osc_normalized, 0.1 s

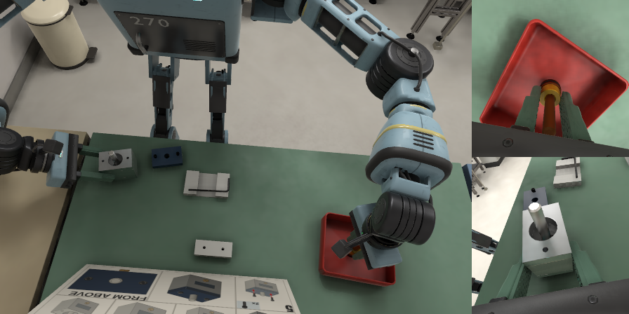R 451 -106 31, -19 80 -57, 97 24 0, 48. L 593 455 40, 0 2 -100, -97 -24 -1, 26. Base. Camera 768 176 740, -46 1 -89, -7 100 5

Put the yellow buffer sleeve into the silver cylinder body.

[0.000, 0.000, 0.000, 0.000, 0.000, 0.000, 0.31, 0.000, 0.000, 0.081, 0.000, 0.000, 0.000, 0.64, 0.000, 0.000, 0.000]
